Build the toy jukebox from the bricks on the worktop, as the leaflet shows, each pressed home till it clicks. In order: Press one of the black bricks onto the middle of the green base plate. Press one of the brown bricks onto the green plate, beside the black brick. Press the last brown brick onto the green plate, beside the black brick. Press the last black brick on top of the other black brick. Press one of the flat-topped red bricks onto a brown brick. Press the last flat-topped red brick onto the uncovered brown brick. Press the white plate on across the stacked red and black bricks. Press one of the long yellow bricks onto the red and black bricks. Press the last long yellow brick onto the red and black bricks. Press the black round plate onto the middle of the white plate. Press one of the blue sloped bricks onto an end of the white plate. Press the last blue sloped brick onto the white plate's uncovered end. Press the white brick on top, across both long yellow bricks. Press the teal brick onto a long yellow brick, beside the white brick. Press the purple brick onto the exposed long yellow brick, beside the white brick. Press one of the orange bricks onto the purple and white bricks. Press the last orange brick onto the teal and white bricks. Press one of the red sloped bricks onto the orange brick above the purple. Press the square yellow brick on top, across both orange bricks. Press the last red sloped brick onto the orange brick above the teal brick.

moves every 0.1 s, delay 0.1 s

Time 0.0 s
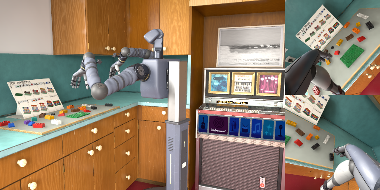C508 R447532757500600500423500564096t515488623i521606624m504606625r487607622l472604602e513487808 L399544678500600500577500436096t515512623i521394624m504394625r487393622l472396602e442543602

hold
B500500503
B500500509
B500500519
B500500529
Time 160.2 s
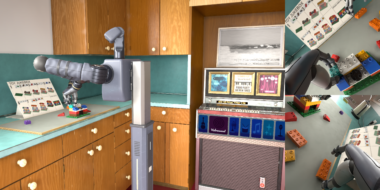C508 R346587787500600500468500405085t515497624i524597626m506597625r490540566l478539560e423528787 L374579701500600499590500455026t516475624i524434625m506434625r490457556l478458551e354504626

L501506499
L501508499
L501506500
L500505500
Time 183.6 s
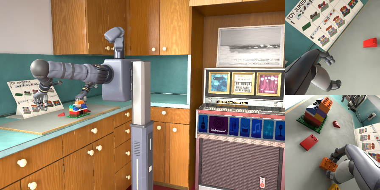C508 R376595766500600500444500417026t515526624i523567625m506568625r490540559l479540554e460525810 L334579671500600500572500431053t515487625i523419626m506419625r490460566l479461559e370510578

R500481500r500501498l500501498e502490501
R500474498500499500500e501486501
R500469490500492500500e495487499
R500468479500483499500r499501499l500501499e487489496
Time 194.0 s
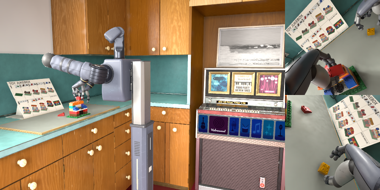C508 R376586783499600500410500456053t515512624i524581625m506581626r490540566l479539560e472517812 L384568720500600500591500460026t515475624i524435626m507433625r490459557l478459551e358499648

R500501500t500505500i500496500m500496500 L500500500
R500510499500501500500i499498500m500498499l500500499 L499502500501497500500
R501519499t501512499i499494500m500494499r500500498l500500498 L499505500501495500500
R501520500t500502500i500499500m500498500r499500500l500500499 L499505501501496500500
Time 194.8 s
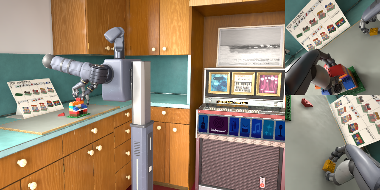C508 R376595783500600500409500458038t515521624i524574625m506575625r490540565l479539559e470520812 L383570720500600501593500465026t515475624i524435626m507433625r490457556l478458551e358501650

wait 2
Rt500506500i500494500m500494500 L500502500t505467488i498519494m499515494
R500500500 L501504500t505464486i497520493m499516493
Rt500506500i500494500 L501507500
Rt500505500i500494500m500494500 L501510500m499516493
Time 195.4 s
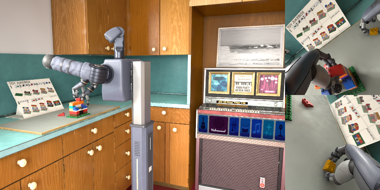C508 R376595783500600500409500458034t515522625i524572626m506572626r490540566l479539560e470521812 L383571720500600501594501465026t515475624i524435626m507433625r490457556l478458551e358501650

Rt500505500i500494500m500494500 L500512500
R500500501t500500499i500498500m500494500 L500513500
R500496501t501514496i499493498m500494497r500500499l500500499 Le501503504
R499490501t503528491i498488496m500489495r500500497l501500497
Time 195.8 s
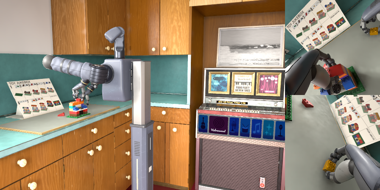C508 R376595783499600500409500458029t515524625i524567626m506567626r490540566l479539560e470521812 L383572720499600502594502465025t514474624i523435625m506434624r490457556l478458551e358502650

R498481501t505539484i498483494m499485492 L500506499
R499476501t504537485i498483494r500500497 L500501499
R499482501i498481494m499483493r500500497l501501497
L501501499
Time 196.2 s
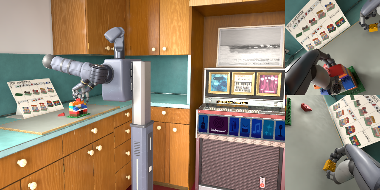C508 R376588783499600500409500458025t515527624i524567625m506567625r490540563l479539557e472518812 L383571720500600501593501464025t515475624i523435625m506434624r490457556l478458551e358501650

Rr500500497 Lt504464485
Rr500500497l500500498
Rt505534487i497482494m499483493l500500498 Lt503472490i499515495m499512495
R500498500t504531488i497483494m499485493r500501497l500500498 Lt501490498i500505499m500504499
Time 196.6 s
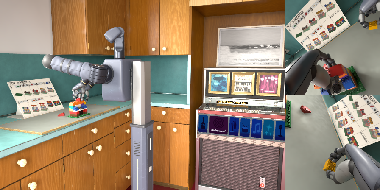C508 R376586784500600500409500458025t514527624i525567626m506567625r490540560l479540554e472518812 L383571720500600501593501464025t514474624i523435626m506434624r490457556l478458551e358501650

R500495500t504530489i497484495m499486494l500501498 L500500500t500501500i500499500m500499500
R500492500t504528490i497485495 L500499500t500502500i499498500m500498500
R500491499t504527491i498486496m500487495r499501499e502494500 L501496500t500503500i499497500m500497500
R500489499m500488495l500501499e502494500 L501483500t500504500i499496500m500496500
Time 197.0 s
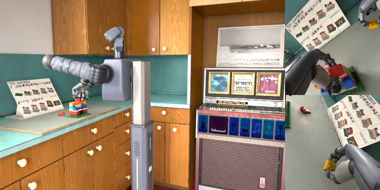C508 R376584784500600500409500458025t515526624i524567626m506567625r491541557l479541551e472517812 L383571720500600501593500464030t514477624i524433626m506432625r490457556l478458551e358501650

R500488500t503526492r499502499e502495500 L499471499500501500500t500511499i500488499m500488500r500500503l500501501
R501486500i498486496e502496500 L494472497500506500500t500510500i500488500r500501504l500502505
R500485500t503526492i498487496e503494500 L488480495500512500500i501491500r500502507l500501504
R499484499m499489496 L479489492500519500500t501502500m500498500l500501503
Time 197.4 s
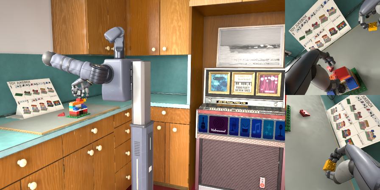C508 R376579784500600500409500457026t515526624i524567626m506567625r490542556l478542551e473515812 L383562720500600501592501461049t514485624i523422625m506421625r490458558l478460553e358496646

R500484497500501499500t503525492r500501500 L473496490500525500500r500500503l500500502
R500483485500505500500 L470504489500528500500r500500502
R501483471500510500500 L471510490500528500500r500500502l500500502e497515452
R502483456500515500500 L473517490500526500500
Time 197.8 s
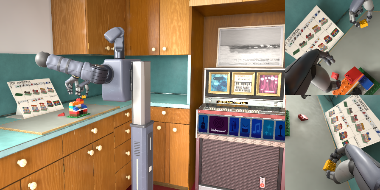C508 R376572781500600500408500460026t515526624i524567626m506567625r490543556l478542551e474512812 L372560716500600500574500432053t515487624i524419626m506419625r490459563l478460556e356499627

R503484446500518500500e482489496 L474523491500525500500r500500502l501500502
R502485439499521500500e471490494 L473532490500526500500r500501501
R501485435499523500500 L471541490500527500500
R502485433499524500500 L475544491500523500500l500501501
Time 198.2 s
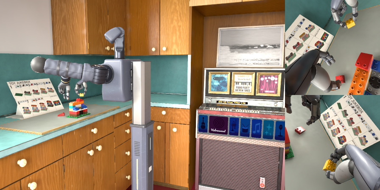C508 R378565759500600500401500485026t515526624i524567626m506567625r490543556l478542551e466507810 L361569712501600500542499409053t515487624i524419626m506419625r490459566l479460559e355507612

R502487432499524501500 L481542493500518500500
R502492432499524501500e429479459 L489528495501511501500
R503497433499524500500e427481445 L496511498
R503502442499521500500e438488444
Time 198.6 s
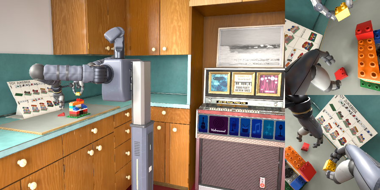C508 R378560730498600499402499520026t515526624i524567626m506567625r490543556l478542551e439499798 L352586709501600500516500401053t515487624i524419626m506419625r490460566l479461560e355516608

R503507456500515500500e455496453 L501499500500500500500
R502507475500509500500
R501503492t502525492
R501500500
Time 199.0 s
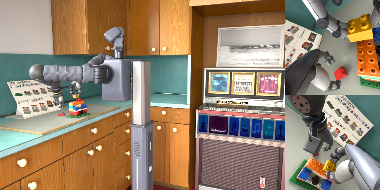C508 R379562711498600500409498542026t515526624i524567626m506567625r490543556l478542551e419496778 L352586709500600500516500401053t515487624i524419626m506419625r490460566l479461560e355516608

hold
L500500500t500498501i500502500m500501501
R499506499500498500500 L500509499t500495501i500505500m500504501
R499514500500497500500 L500520499t500498500i500501500m500500501e499507503
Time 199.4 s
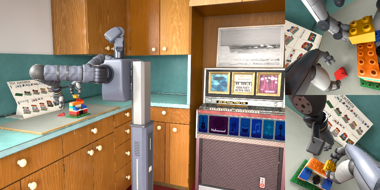C508 R380562711498600499410499543026t515526624i524567626m506567625r490543556l478542551e419496778 L352586709500600500516500401053t515487624i524419626m506419625r490460566l479461560e355516608

R501515502500497500500 L500523500t500491499i500504499m500504499r500500499l500500499
R501510503 L500519501t500499499i500502499m500502499r499500500l501500500
R502506503 L501512501t500491499i500506500m500506499r500499499l500499499
R502504502 L501506499t500502500i500500501m500501500r500500501l500500501
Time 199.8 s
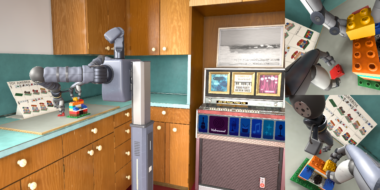C508 R380567711498600499408499539026t515526624i524567626m506567625r490543556l478542551e419500779 L352595709500600500516500401042t515480624i524424625m506423625r490460565l479461559e355520610

R501503501 L500502499
R500503500 Li500498500r500500501
hold
R500501500
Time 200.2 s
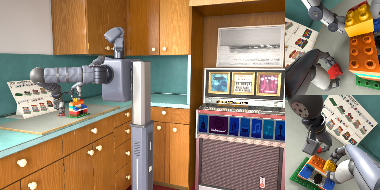C508 R380569712498600499408498539026t515526624i524567626m506567625r490543556l478542551e419501779 L352596709500600500516500401042t515481624i524424626m506424625r490460566l478461560e355521610

hold
hold
R500503500t502529489i498485495m500487495 L500500500500501500500t500495500i500505500m500504500
R500505500500501500500t503535486i498482494m500484494
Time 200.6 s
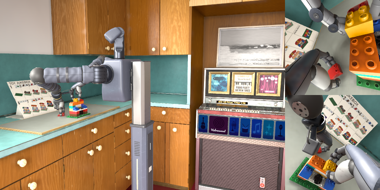C508 R380569712498600499408498539026t515526624i524567626m506567625r490543556l478542551e419501779 L352596709500600500516500401043t515482624i524424625m506424625r490460566l478461560e355521610

R500506500t504536485i498481493m500484493 Li500505500m500504500
R500508500 Lt500497500i500505500m500504500
R500510500m499483493 Lt500497500i500505500m500504500
R500510500 L499500501i500506500m500504500
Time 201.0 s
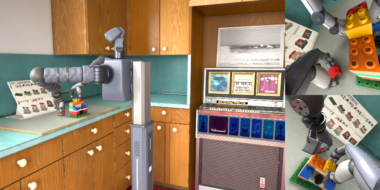C508 R380570712497600500409498540025t514527624i524567625m507567625r490543556l478542551e418502779 L352596709500600500515500401032t515477624i524431626m506430625r490460566l478461560e355521610

L499496500t499500500i500501499m500504500
L499490500t500501500m500504500
R500505500 L498480500t500494499i499504499m500502499
R500501500e500497500 L498475500t502479495i499511498m500507497r500500497l501499498
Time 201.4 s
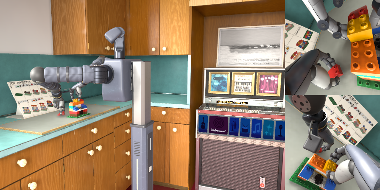C508 R380570712497600499409498541025t514527624i524567625m507567625r490543556l478542551e418502779 L353593709500600500515500401030t515478624i524433625m506433625r490460566l478461560e355520610

R500501500e500497500 L499483500t503466488i498517495m499513494
Re500499500 Lt504464486i498519494m499515494r500500497l501500497
L501499500i497520493m499516493r500500497l501500497
Lr500500497
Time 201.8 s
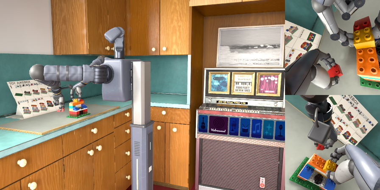C508 R380570712498600499409498540025t514527624i524567625m507567625r490543556l478542551e418501779 L352587709500600500515500401026t515474624i524434625m506433625r490460563l479461557e355517608

Rt503528490i498486496m499487495 Lt504467488i497519494m499516494r500500497l500500498
R501500500t501510498i499495499m500495499 L500497500t504470489i497518494m499514494r500500497l500500498
R501499500t500499500i500501500m500501500 L500493500t503472490i498517495m500513495l500500498
R500499500t500498500i500502500m500502500 L499489501t503473491i498516495m500512496r500499497l500499498
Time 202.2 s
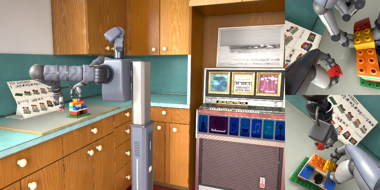C508 R380570712498600499409498540027t515526624i524568625m507568625r490543556l478542551e418501779 L352586709500600500515500401026t515475624i524434625m506434625r490460560l479460554e355516608

R500496500t500497500i500503500m500503500 L500487500t503474492i498515495l500499498
R500485500t500496500i500504500m500504500 L501484500t503475492m499511496l500499498
R500476502t500491500i500507500m500507500r500498503l500499503 L500482500r499499499e501489500
R500478514t500494500i500505500m500505500r500499503 L500480500t503475492r499499499l500499499e502486499
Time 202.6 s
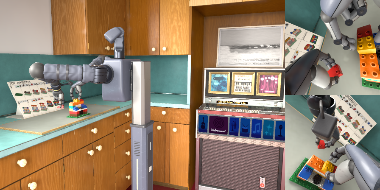C508 R380566712498600499409498540035t515522624i524572626m507572625r490543556l478542551e419500779 L352580709500600500515500401026t515475624i524435625m506434625r491459557l479459552e356514608

R500485530t500497500r500498507l501498506 L501479500i498514496e502488498
R499494550r500500504l500499503 L501479501499500500500t503476493r500499499
R499502565m499500500r500500504l501498503e550507545 L501478501499498500500m500510496r500498499
R499514571500500499500r500500502l501499503e554515543 L508479499500490499500
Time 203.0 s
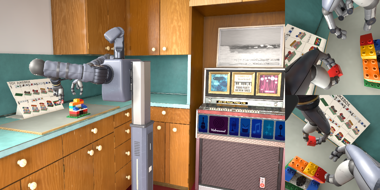C508 R379561727498600499408498540043t515517624i524576626m507576626r490541562l478539556e430497790 L352571709500600500515500401026t515475624i524434626m506434625r490458556l478458551e356509607

R498521570r500500502e553520536 L516479496500481499500
R499525564r500500502e548521528 L523484492500473498500e502498497
R499525558501500500500 L527487491501466498500e497513502
R498525550501500499500r500499501l500501501 L529491491502461498500e494513512
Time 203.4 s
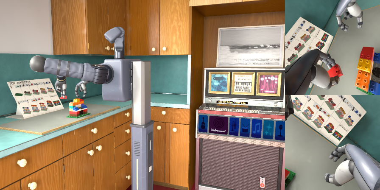C508 R379570757499600499408499540043t515517624i524576626m506576626r490541565l479538559e452505806 L360563707502600500545499411026t515475624i524435626m506434625r490457556l478458551e357504605

R498524541r500499501 L531494491502458498500e494498528
R499519530 L530499491502460498500
R501509515 L525504493501468499500
L517507495500479500500
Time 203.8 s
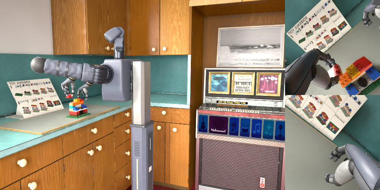C508 R378579773500600500408500540043t515517624i524576626m506576626r490540566l479539560e463511810 L372561703503600506587500451026t515475624i524435626m506434625r490457556l478458551e355506614

L508505497500490500500
hold
R499500499
hold
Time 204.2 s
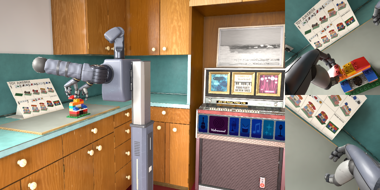C508 R378579772500600500408500540043t515517624i524576626m506576626r490540566l479539560e464511810 L375563702502600507593501463026t515475624i524435626m506434625r490457556l478458551e354506622

L501504500
L501511500
L501515500500501499500
L501512502
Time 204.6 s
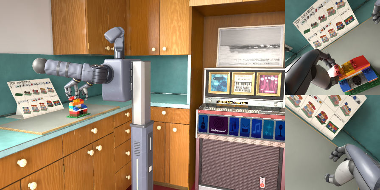C508 R378579773500600500408500540043t515517624i524576626m506576626r490540566l479539560e464511810 L376566703502600507593500463026t515475624i524435626m506434625r490457556l478458551e354507622

L501507502
L501505502
L501504502
L500503501
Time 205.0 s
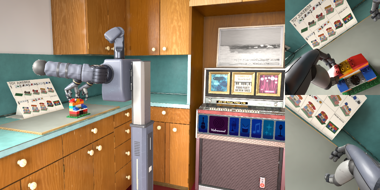C508 R378579773500600500408500540043t515517624i524576626m506576626r490540566l479539560e464511810 L376569704503600507593500462026t515475624i524435626m506434625r490457556l478458551e353510623

L500502500
hold
hold
L500503500500499500500t505472490i498516494m499511496
L500505500t505465487i497519493m499514495
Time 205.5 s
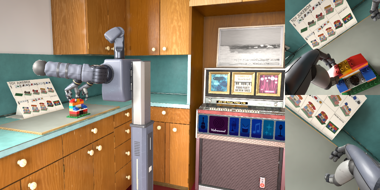C508 R378579772500600500408500540043t515517624i524576626m506576626r490540566l479539560e464511810 L376570704503600507593500462026t515475624i524435626m506434625r490457556l478458551e353510624

L500508500t505464486i497520493
L500510500m499514495
L500512499t506464486
L500513499
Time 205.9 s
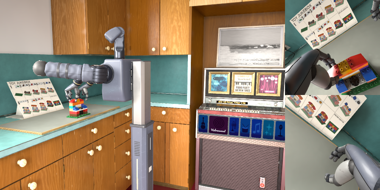C508 R378579772500600500408500540043t515517624i524576626m506576626r490540566l479539560e464511810 L376571704502600508593501463025t515475624i523435625m506434625r490457556l478458551e353511624

L500512499t504465486i498519493m500515493
L500511500
L499506500e500498501
L500501500
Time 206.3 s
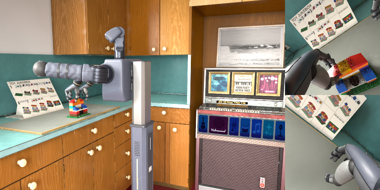C508 R378579772500600500408500540043t515517624i524576626m506576626r490540566l479539560e464511810 L376571704502600508593501463025t515475624i524435625m506434624r490457556l478458551e353512624

L500501500
hold
hold
hold
